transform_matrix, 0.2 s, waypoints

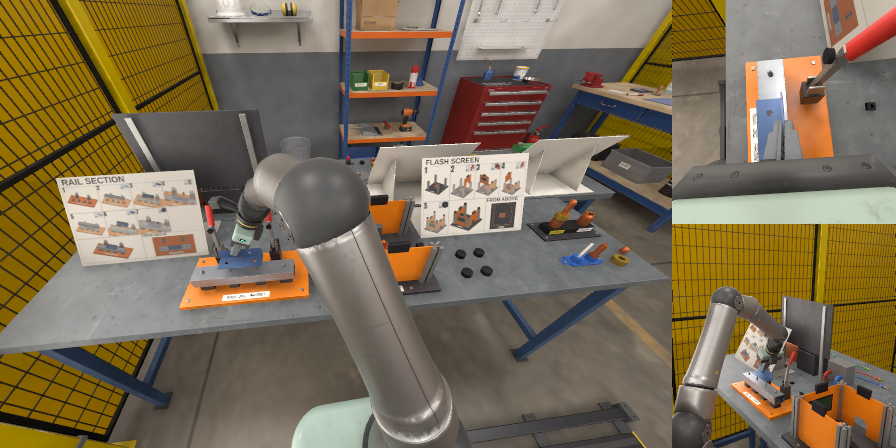R 512 365 144, 1 50 -87, 100 -3 0, 2. Base. Camera 15 138 659, 74 -10 -67, -14 -99 0
matrix: 0.026 1.000 0.010 0.512 0.865 -0.027 0.500 0.365 0.501 -0.004 -0.866 0.144; gripper: 0.002
base: 0.000 0.000 0.000

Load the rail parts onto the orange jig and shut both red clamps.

matrix: 0.026 1.000 0.009 0.512 0.865 -0.027 0.500 0.366 0.500 -0.005 -0.866 0.144; gripper: 0.000
